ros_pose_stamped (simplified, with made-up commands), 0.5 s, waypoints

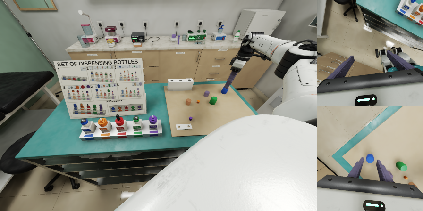R 339 -758 77, -1 0 -100, -21 98 0, 50. L 330 310 250, 0 0 -100, 0 -100 0, 128. Base. Head -36 46. Camera 135 -47 480, 56 -41 -72, -59 -81 0
right_pose: {position: {x: 0.3386, y: -0.7584, z: 0.0774}, orientation: {x: 0.106, y: -0.994, z: -0.001, w: 0.003}}
right_gripper: {position: 0.0503}
left_pose: {position: {x: 0.3303, y: 0.3101, z: 0.2500}, orientation: {x: 1.000, y: 0.001, z: 0.000, w: 0.000}}
left_gripper: {position: 0.1280}
base: {forward: 0.0000, left: 0.0000, turn_left: 0.000}
head: {pan: -0.627, tilt: 0.803}

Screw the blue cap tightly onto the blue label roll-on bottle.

right_pose: {position: {x: 0.3382, y: -0.7585, z: 0.0658}, orientation: {x: 0.155, y: -0.988, z: -0.001, w: 0.003}}
left_pose: {position: {x: 0.3301, y: 0.3099, z: 0.2502}, orientation: {x: 1.000, y: 0.001, z: 0.000, w: 0.000}}
base: {forward: -0.0002, left: 0.0000, turn_left: 0.000}
